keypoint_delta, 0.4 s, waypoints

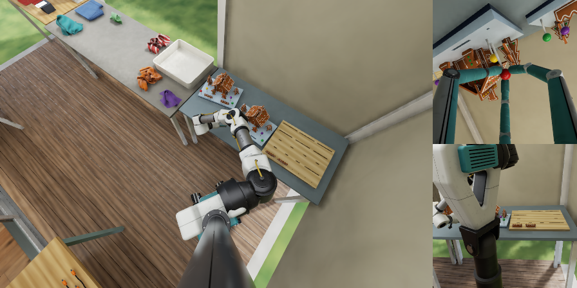R 120 1098 657, 80 27 53, -15 -76 63, 15, tips 0 -12 198, 12 7 199, -13 8 199. Base. Camera 1185, 0 93 36, 100 0 0

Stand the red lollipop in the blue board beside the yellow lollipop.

R499514500498490510502512492t500507498i488496496m514493495 B500500500
